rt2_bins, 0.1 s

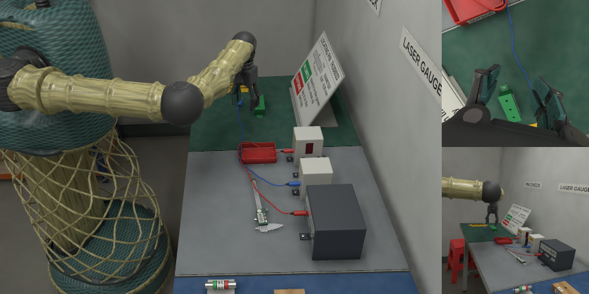R 572 324 105, 1 -1 -100, -98 20 -1, 67. Camera 1096 -981 994, -35 71 -62, 91 40 -5

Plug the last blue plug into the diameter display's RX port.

0 116 144 126 129 128 137 104
